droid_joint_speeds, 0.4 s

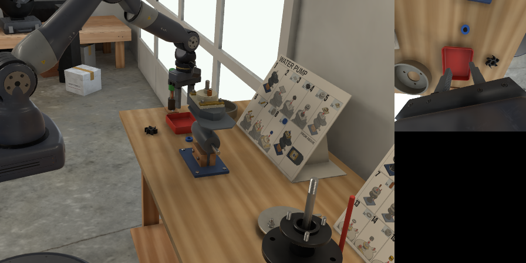R joints -7 57 62 0 61 85, 623 63 104, -1 -1 -100, -98 -21 1, 44. Torso joints 501. Base. Camera -101 -1210 700, 47 77 -43, 86 -51 4

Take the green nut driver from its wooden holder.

[-0.35, 0.06, -0.65, 0.00, 0.59, -0.63, 0.60, 0.000, 0.000, 0.000, 0.000]
